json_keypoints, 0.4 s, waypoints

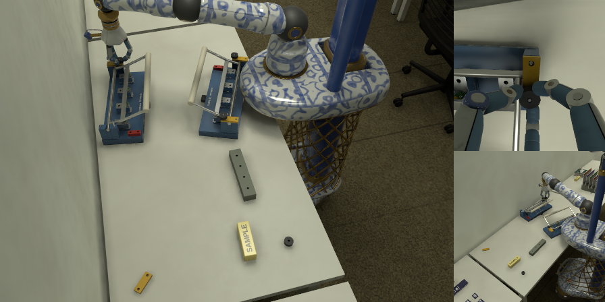R 636 -249 107, 1 0 -100, -60 -80 -1, 20, tips 0 -17 146, 17 3 145, -14 13 146. Base. Camera 549 1096 1158, -15 -60 -78, -97 24 0
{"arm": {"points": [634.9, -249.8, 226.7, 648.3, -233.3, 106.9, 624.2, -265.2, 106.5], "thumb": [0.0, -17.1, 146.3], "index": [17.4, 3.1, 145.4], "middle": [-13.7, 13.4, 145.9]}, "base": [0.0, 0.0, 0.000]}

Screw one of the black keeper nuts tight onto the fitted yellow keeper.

{"arm": {"points": [633.3, -250.1, 227.5, 648.1, -232.2, 107.7, 621.3, -267.2, 107.3], "thumb": [0.0, -19.6, 146.7], "index": [19.0, 3.5, 145.4], "middle": [-16.3, 14.5, 146.0]}, "base": [-0.1, 0.0, 0.000]}
